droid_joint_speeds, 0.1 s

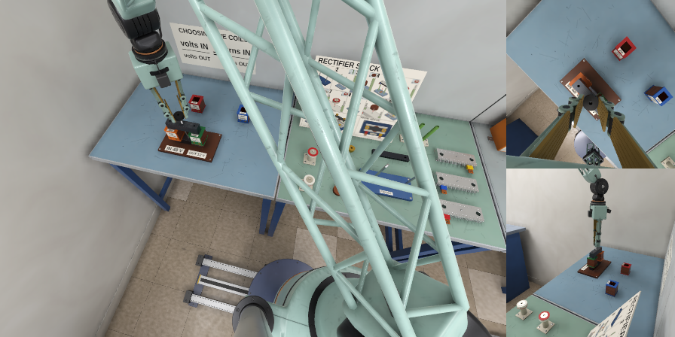R joints -53 44 97 0 39 -169, 518 652 194, 0 0 -100, 67 -75 0, 36. Torso joints 286. Camera 42 227 817, 46 13 -88, 26 -96 0

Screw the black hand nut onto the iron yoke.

[0.00, 0.01, 0.03, 0.00, -0.05, 0.00, 0.87, 0.000]
